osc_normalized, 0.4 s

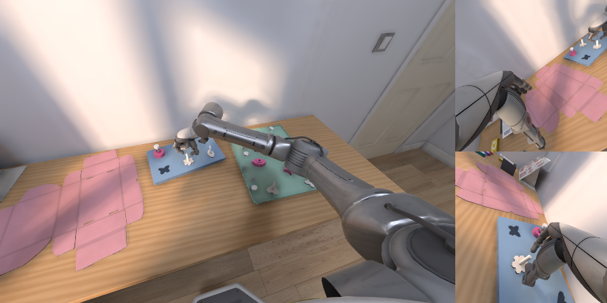R 685 17 66, 2 4 -100, 41 91 4, 14, tips 16 29 122, 18 72 123, 7 47 77, -10 44 69. L 380 501 325, 0 0 -100, -100 0 0, 104, tips 9 10 133, 25 -112 135, 7 -113 135, -11 -113 131. Base. Head -15 44. Camera 133 -19 597, 69 -18 -70, -26 -97 0

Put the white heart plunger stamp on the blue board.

[-0.312, -0.429, 0.191, -0.015, -0.006, 0.432, 0.72, 0.000, 0.000, 0.000, 0.000, 0.000, 0.000, 0.002, 0.000, 0.010, 0.000, 0.000, 0.000, 0.000, 0.000, 0.000, 0.000, 0.000, 0.000, -1.00, 0.000, 0.000, 0.000, 0.000, 0.000, 0.000, 0.000, 0.000, 0.000, 0.000, 0.000, 0.000, 0.000, 0.000, 0.000, 0.000, 0.000]
